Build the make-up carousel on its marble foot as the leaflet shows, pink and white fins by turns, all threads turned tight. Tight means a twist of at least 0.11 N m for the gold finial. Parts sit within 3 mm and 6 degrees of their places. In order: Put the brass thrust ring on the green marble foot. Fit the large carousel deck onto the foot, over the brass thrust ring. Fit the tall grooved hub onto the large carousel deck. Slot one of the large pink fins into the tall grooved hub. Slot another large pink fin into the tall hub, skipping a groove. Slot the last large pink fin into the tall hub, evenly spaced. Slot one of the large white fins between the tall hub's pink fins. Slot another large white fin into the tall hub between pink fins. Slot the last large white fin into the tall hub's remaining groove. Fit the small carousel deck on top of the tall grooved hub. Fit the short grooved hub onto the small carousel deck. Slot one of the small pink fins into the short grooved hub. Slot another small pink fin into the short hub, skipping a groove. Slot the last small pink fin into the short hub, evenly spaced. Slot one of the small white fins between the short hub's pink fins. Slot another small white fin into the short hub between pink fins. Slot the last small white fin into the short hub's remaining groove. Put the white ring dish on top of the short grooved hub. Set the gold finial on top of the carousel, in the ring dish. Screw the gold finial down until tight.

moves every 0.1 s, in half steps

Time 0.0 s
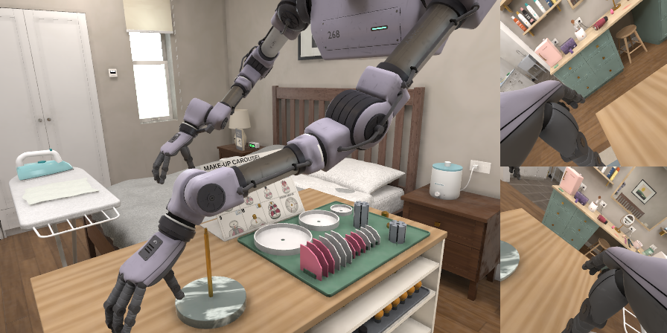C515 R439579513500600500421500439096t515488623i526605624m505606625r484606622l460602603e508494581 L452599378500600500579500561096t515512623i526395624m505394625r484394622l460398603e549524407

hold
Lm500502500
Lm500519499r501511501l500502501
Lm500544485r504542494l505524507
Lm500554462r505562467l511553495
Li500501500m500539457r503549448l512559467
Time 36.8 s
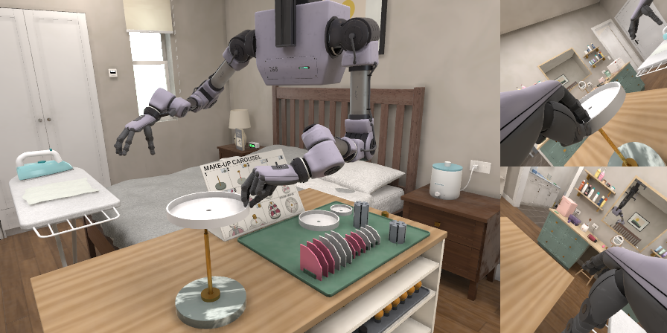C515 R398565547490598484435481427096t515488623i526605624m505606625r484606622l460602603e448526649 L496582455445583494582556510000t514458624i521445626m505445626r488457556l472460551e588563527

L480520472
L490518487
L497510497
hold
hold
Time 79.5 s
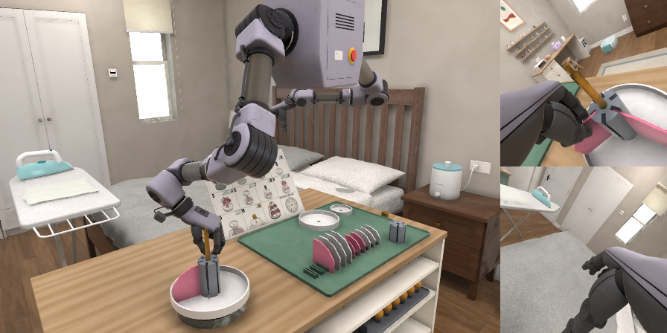C515 R529566666484598511428481567096t515488623i526605624m505606625r484606622l460602603e631526614 L468621461508600501401507511000t515460624i521446625m505447626r488458556l472461551e499541423

hold
hold
L500500500
Lt502488496i499507497m500506497l500499500
L500504500t501496499i500503499m500502499
L500504500t500501500i500499500m500499500l500501500
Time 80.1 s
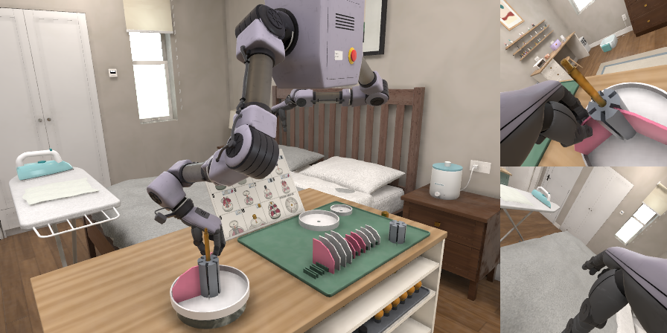C515 R529566666484598511428481567096t515488623i526605624m505606625r484606622l460602603e631526614 L468621461507600501401507511000t515460624i521445625m505447626r488458556l472460551e500542424

L500504500l500501500
Li500499500m500499500
Lt500501500i500499500m500499500
L500496500t500503500i500497500m500497500
L500478500t500506500i500495500m500494500r500501503l500501502
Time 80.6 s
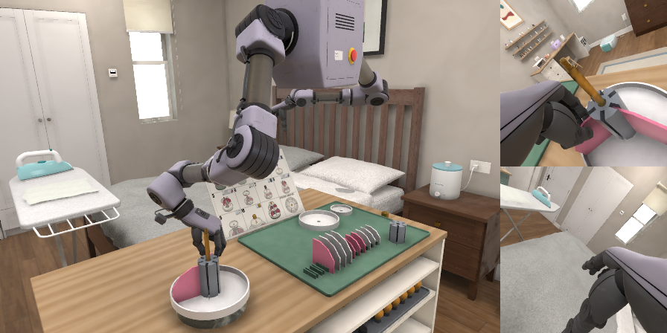C515 R529566667484598511428481567096t515488623i526605624m505606625r484606622l460602603e631526614 L469621461507600501401507511006t515464625i521442625m505443626r488458556l472461551e500542425

L500460500500498500500t500504500i500497500r500502506l500501504
L495460504500490500500m500497500r500502506l500502505
L492470512500478500500r500501506l500501505
L487482519500458500500r500500504l500500504
L484490523500438500500r500500503
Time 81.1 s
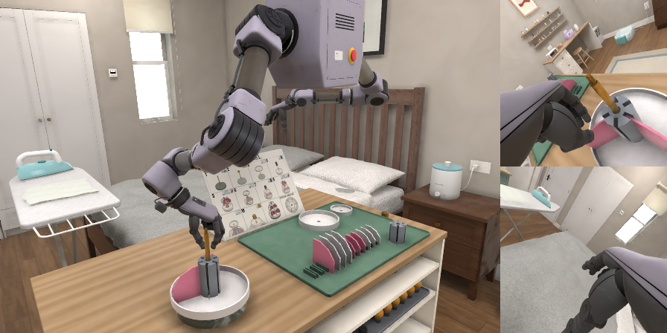C515 R529565667484598511428481567096t515488623i526605624m505606625r484606622l460602603e631526614 L467614464506600501401506489012t515467625i522440625m505439626r489460565l473463558e492532416

L482498524501424502500l500500502
L483502525501418502500
L485502525501414502500
L485502525501412502500
L484504523499412503500
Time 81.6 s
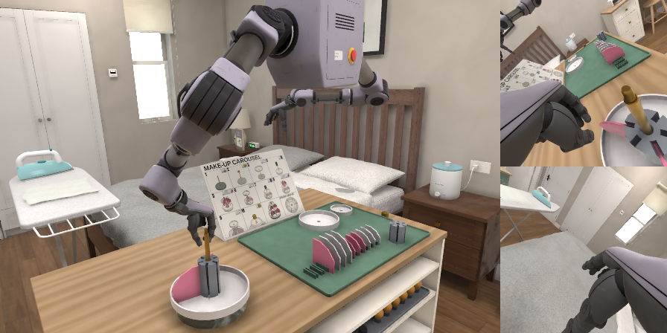C515 R529566666484598510428481567096t515488623i526605624m505606625r484606622l460602603e631526614 L462614470502600503435504424012t515467625i522440625m505439626r489460566l473463560e482514407

L484506523499412503500
L486506522501414502500
L487506519501416502500
L487506519498420501500
L488504523498422501500
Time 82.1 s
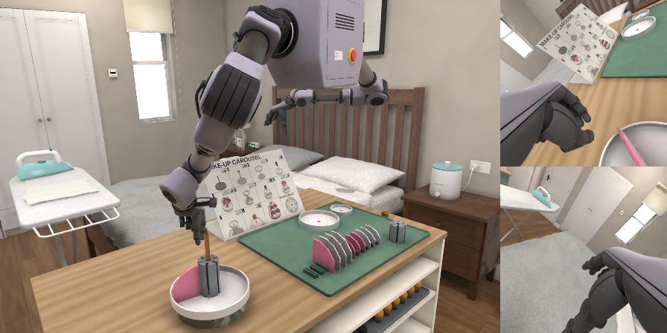C515 R529566666484598511428481567096t515488623i526605624m505606625r484606622l460602603e631526614 L459615475501600502504502400012t515467625i522440625m505439626r489460566l473463560e491511403

L488504523499424503500
L488504523499422503500
L484504523499418503500
L483506525498416501500
L482506528498418501500
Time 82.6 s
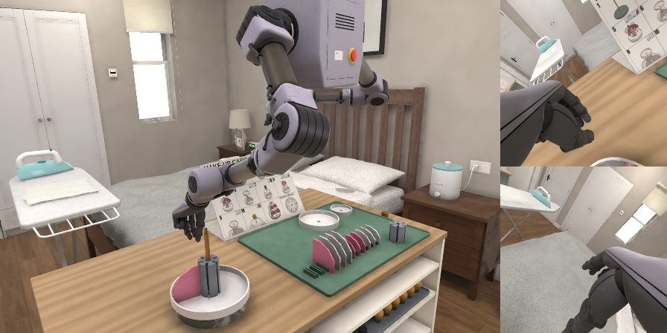C515 R529566666484598511428481567096t515488623i526605624m505606625r484606622l460602603e631526614 L455616481501600501569500428012t515467625i522440625m505439626r489460566l473463560e523529414

L483504530498422501500
L484504527496442502500
L484502523496462502500
L489502514498480501500
hold
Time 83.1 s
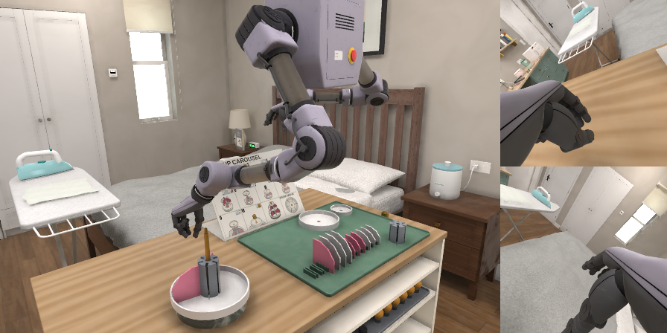C515 R529565667484598511428481567096t515488623i526605624m505606625r484606622l460602603e631526614 L451617487500600500591500460012t515467625i522440625m505439626r489460566l473463560e536542433

hold
hold
hold
B500498505
B499494513
B499488523
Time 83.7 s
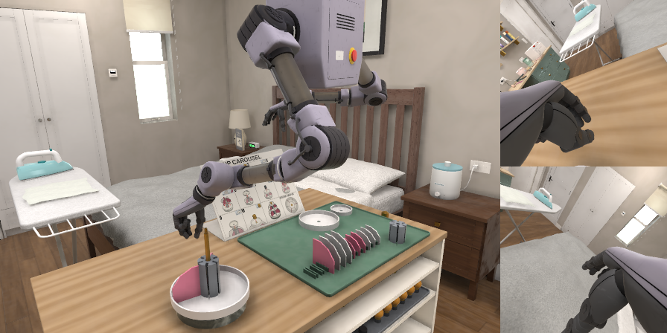C515 R526566667484598510427481565096t515488623i526605624m505606625r484606622l460602603e630526616 L453617485500600500592500462012t515467625i522440625m505439626r489460566l473463560e539543434

B498483532
B498479540
B498475549
B498472556
B498468564
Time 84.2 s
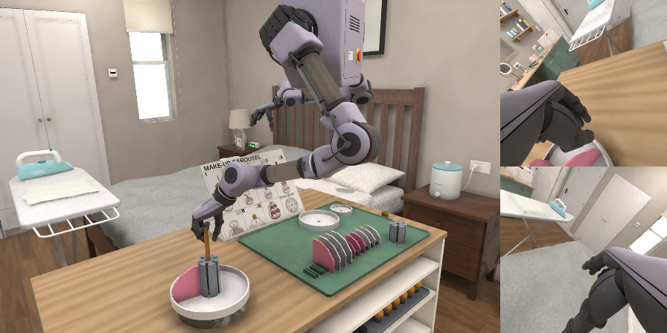C515 R510566670483598508417481552096t515488623i526605624m505606625r484606622l460602603e621526636 L468617479500600500598500478012t515467625i522440625m505439626r489460566l473463560e559543441

B498465570
B498462576
B498461578
B497458583
B497458583
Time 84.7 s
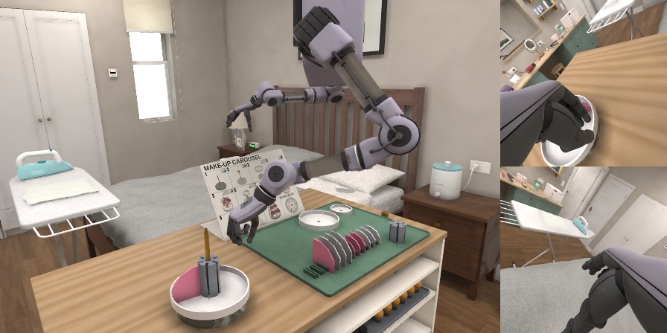C515 R481566669481598502405481526096t515488623i526605624m505606625r484606622l460602603e599526666 L495617474500600500600500506012t515467625i522440625m505439626r489460566l473463560e592543462

B498457585
B498458584
B498459581
B498459581
B498461579
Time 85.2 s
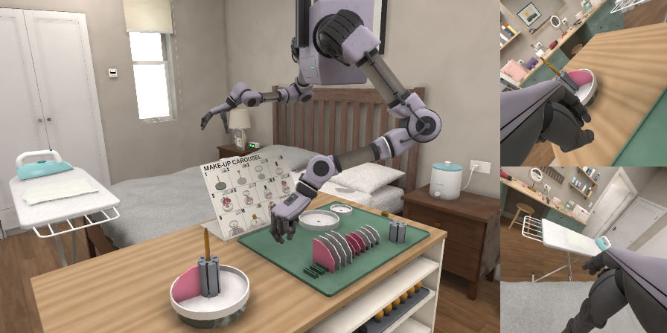C515 R453566659482598497402481497096t515488623i526605624m505606625r484606622l460602603e565526691 L524617477500600500593500536012t515467625i522440625m505439626r489460566l473463560e620542495

B498464573
B498467565
B498470559
L500500500 B498473554
B498478545
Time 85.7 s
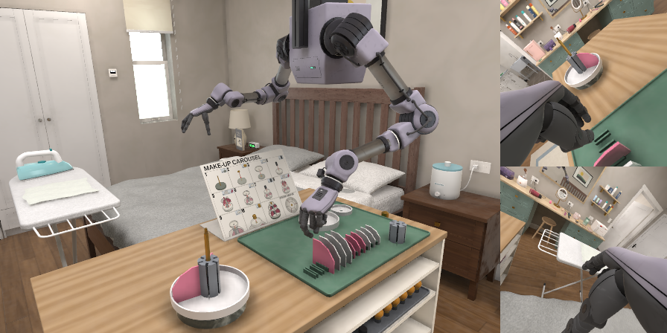C515 R434565646483598493405481475096t515488623i526605624m505606625r484606622l460602603e534526703 L544617484500600500583500556012t515467625i522440625m505439626r489460566l473463560e634542525

B498482536
B498486528
B499491518
B499496508
hold
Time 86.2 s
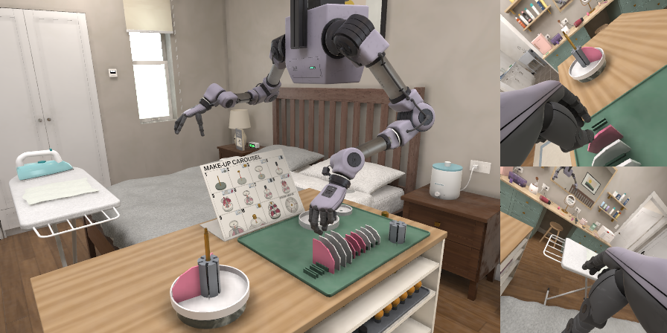C515 R428565641483598491407481468096t515488623i526605624m505606625r484606622l460602603e523526706 L550617488500600500579500562012t515467625i522440625m505439626r489460566l473463560e638543538

hold
hold
hold
hold
L498520501
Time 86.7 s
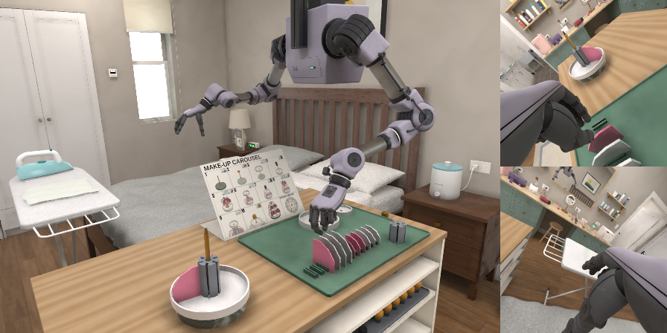C515 R429566641483598491407481468096t515488623i526605624m505606625r484606622l460602603e523526706 L550617488500600500579500561012t515467625i522440625m505439626r489460566l473463560e638543537

L497542499500502500500
L496552500
L498552501
L500542500
L500532500
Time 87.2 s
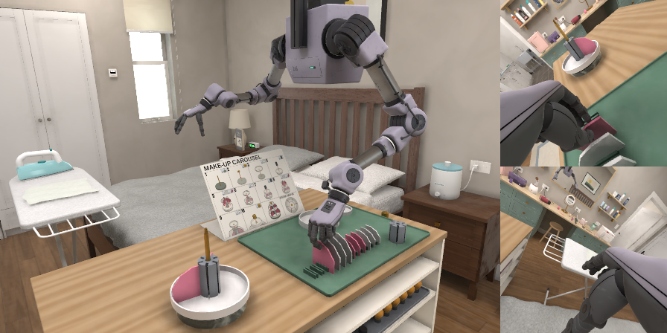C515 R429565641483598491407481468096t515488623i526605624m505606625r484606622l460602603e523526706 L549629488500600500579500561012t515467625i522440625m505439626r489460566l473463560e632547539

L500516500
hold
hold
hold
Lt500498500i500502500m500503500
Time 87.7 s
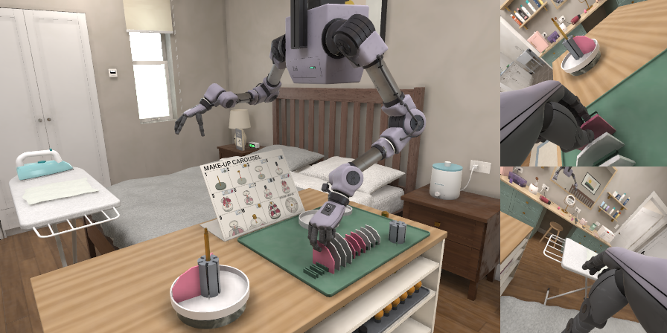C515 R429566641483598491407481468096t515488623i526605624m505606625r484606622l460602603e523526706 L549631488500600500579500561012t515467625i522440625m505439626r489460566l473463560e631547539

L502500499t500494500i500505500m500506500
Li499505500m500506500
L504500498t500494500i499506500m500506500
Lt500495500i499506500m500505500
L502496499498502501500t501495498i500502499m500503498
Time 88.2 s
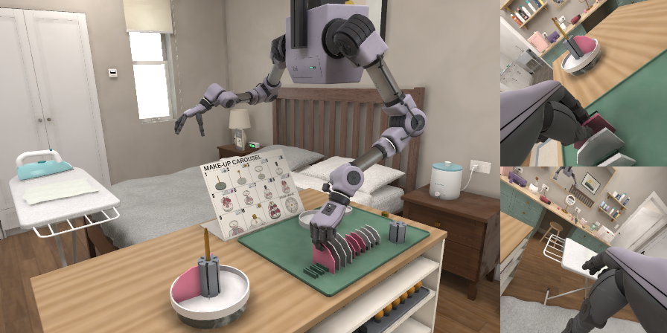C515 R429566641483598491407481468096t515488623i526605624m505606625r484606622l460602603e523526706 L550630487500600500579500561001t515462626i521446626m505446627r489460566l473463560e632547539

L502480499494508507500t501488495i500504497m500505496r500500498l500500498
L500460500492514512500t502482492i499507496m500507495r500500497
L490448492493510510500r500500497l500500497
L471444480497500503500t502484494i499509496m500508496r500500497
L444442464498494501500r500500497l500500498
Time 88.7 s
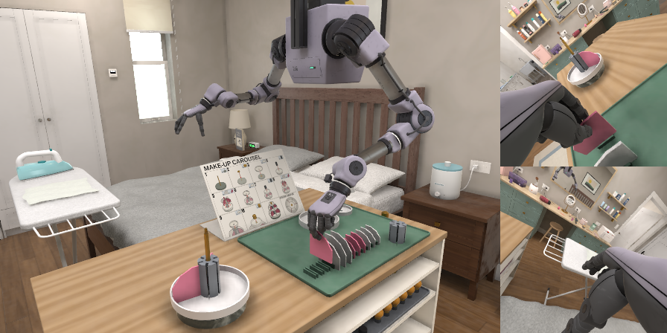C515 R429566641483598491407481468096t515488623i526605624m505606625r484606622l460602603e523526706 L546619485494600496582507556000t515460624i521445625m505446625r489460561l473463556e636544536

L420440451500490500500r500500497l500500498
L406444439500486500500i499509497r500499497l500500498
L399446434500482500500
L397452433500482500500r500499498l500499498
L397458433500482500500
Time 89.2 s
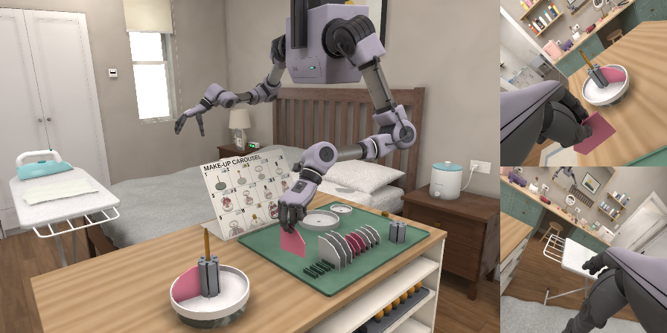C515 R429566641483598491407481468096t515488623i526605624m505606625r484606622l460602603e523526706 L521606469494600495574507567000t515460624i521445625m505446625r488459557l473462553e618555525

L394460432500480500500
L391462431499480498500r500499499l500499498
L394468432497482499500
L394472432498484501500
L399476434500486500500
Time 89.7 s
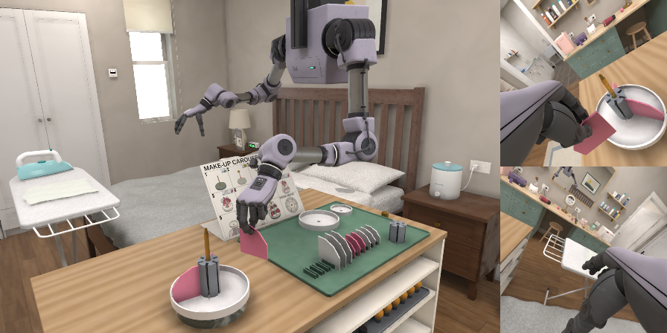C515 R429566641483598491407481468096t515488623i526605624m505606625r484606622l460602603e523526706 L493597450495600495562507578000t515460624i521445625m505446625r488458556l472461551e584561515

L406480438500488500500r500499499l500499500
L428492454497492499500
L454502471
L479506488
hold
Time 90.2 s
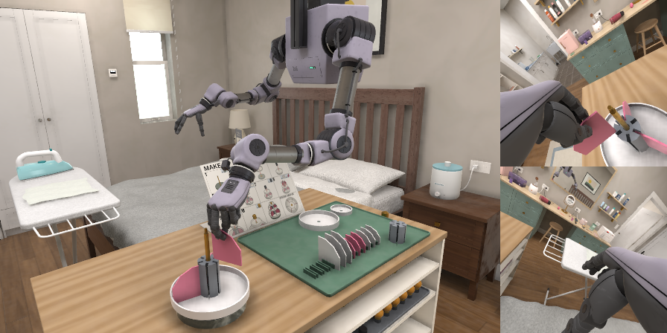C515 R429565641483598491407481468096t515488623i526605624m505606625r484606622l460602603e523526706 L479596441496600494558507581000t515460624i521445625m505446625r488457555l472460551e563557509

hold
hold
L498510501501500502500
L496518502503502503500
L497522503
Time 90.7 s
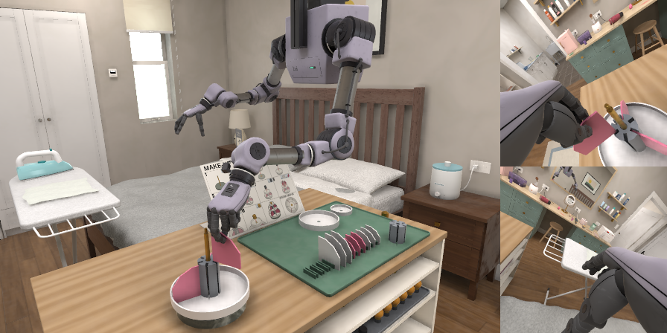C515 R429566641483598491407481468096t515488623i526605624m505606625r484606622l460602603e523526706 L479598442495600495559507580000t515460624i521445625m505446625r488457555l472460551e563557509

L498518501
hold
L500504500
hold
hold
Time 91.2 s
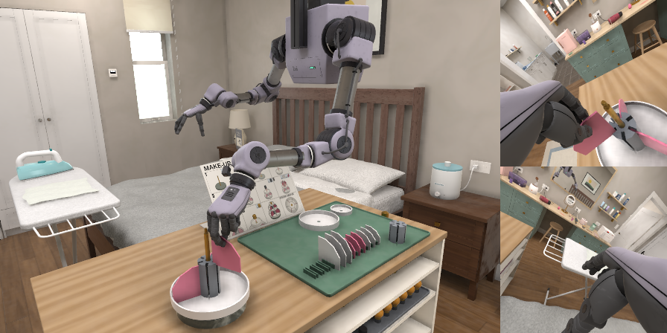C515 R429566641483598491407481468096t515488623i526605624m505606625r484606622l460602603e523526706 L479600442495600495559507580000t515460624i521445625m505446625r488457555l472460551e563557510

L500528500
L498558501
L499582503
L497586503
L499572503
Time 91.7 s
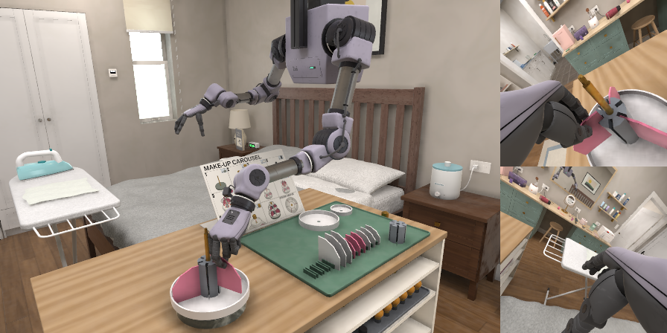C515 R429566641483598491407481468096t515488623i526605624m505606625r484606622l460602603e523526706 L479617442495600496559506580000t515460624i521445625m505446625r488457555l472460551e561557511

L499550503498500501500
L500524500
L500508500
hold
hold
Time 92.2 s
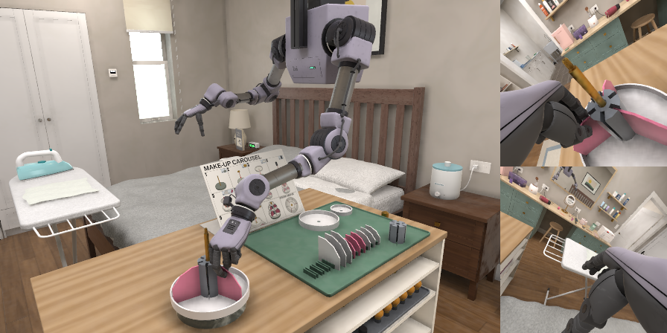C515 R429566641483598491407481468096t515488623i526605624m505606625r484606622l460602603e523526706 L479622442495600495559507580000t515460624i521445625m505447625r488457555l472460551e559557511

L500502500t501488496i499508497m500505498
L500504500t500496499i500503499m500502499
Lt500501500i500499500m500499500
L500502500
Li500499500m500499500
L500498500t500501500i500499500m500499500
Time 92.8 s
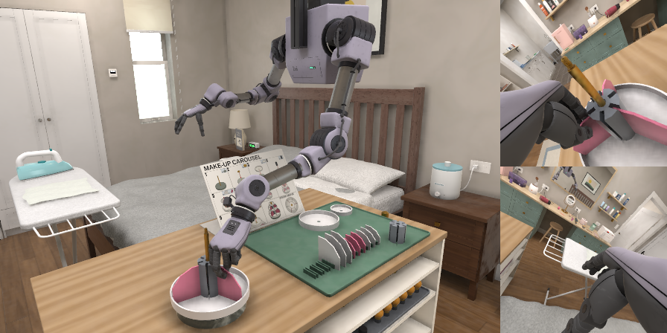C515 R429566641483598491407481468096t515488623i526605624m505606625r484606622l460602603e523526706 L479622442495600495559507580002t515462624i521444626m505445625r488457555l472460551e559557511

L500478500t500503500i500497500m500497500
L503458503t500505500i500496500m500496500
L520456511t500503500m500496500r500501502l500501502
L543468527501502497500t500502500r500501505l500501504
L572484546501506497500r500501505l501502505
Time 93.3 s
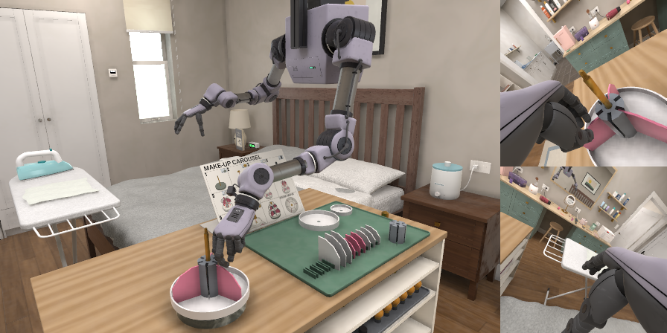C515 R429565641483598491407481468096t515488623i526605624m505606625r484606622l460602603e523526706 L483614445495600495559507580011t515466624i522440626m505440625r488458558l473461553e566559513

L593492559502510499500r500501505l500501505
L608498567504512498500r500501505l500501504
L612502572503512497500r500501504
L613504574503514497500r500501503
L613506574503514497500l500500501
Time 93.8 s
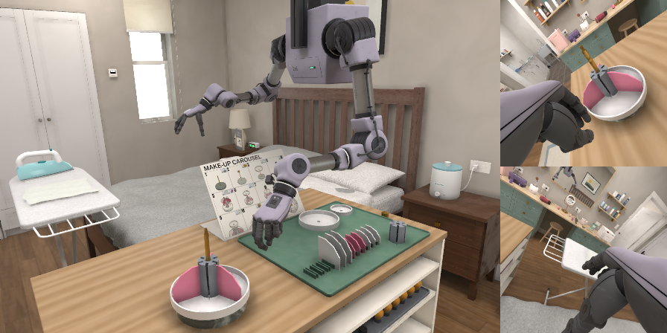C515 R429565641483598491407481468096t515488623i526605624m505606625r484606622l460602603e523526706 L510613462497600496567505574011t515466624i522439626m505440625r489459565l473462559e598561524

L612508572504516498500
L612510572505516498500
L615512573505514496500
L612514572503512497500
L604518569504512498500
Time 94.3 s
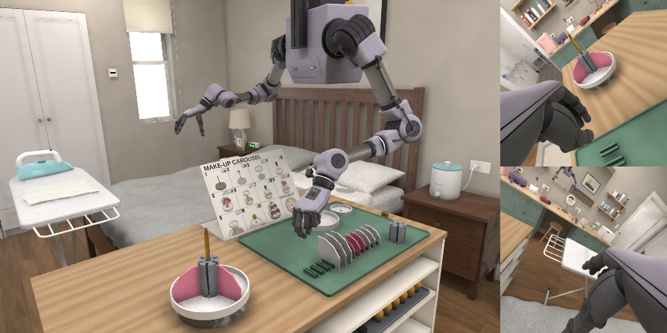C515 R429566641483598491407481468096t515488623i526605624m505606625r484606622l460602603e523526706 L539616481499600499576501565012t515466624i522439626m505440625r489460566l473462560e628550535

L594520561502510499500
L570522543
L544522528502502499500
L519516513
hold
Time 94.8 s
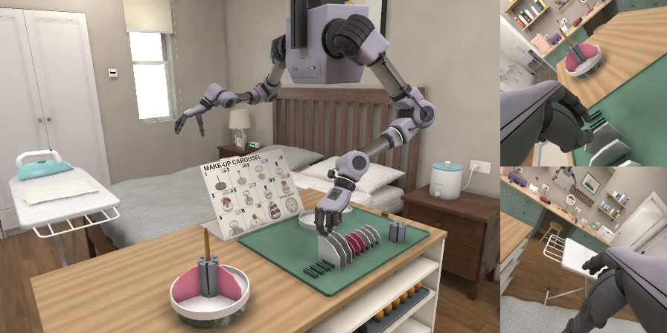C515 R429566641483598491407481468096t515488623i526605624m505606625r484606622l460602603e523526706 L555621492500600500579500561012t515466624i522439626m505440625r489460566l473462560e640540542

hold
hold
hold
L497514497
L494528496
L495538498
